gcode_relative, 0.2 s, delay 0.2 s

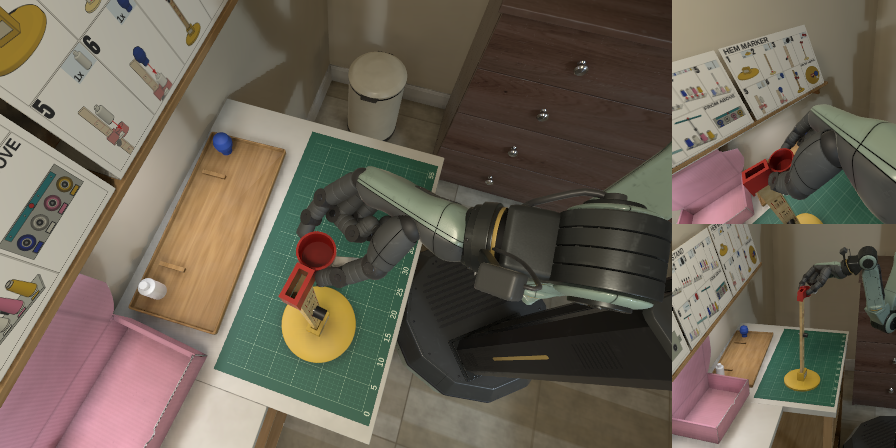R 130 493 410, -2 79 -61, 100 3 0, 23, tips 20 28 149, 20 85 150, 8 54 76, -14 52 67. Base. Camera 10 513 810, 33 -11 -94, -35 -94 -1

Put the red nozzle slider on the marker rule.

G91 G1 X0.3 Y-0.7 Z-12.1 A0.0 B0.0 C0.0 S7.8
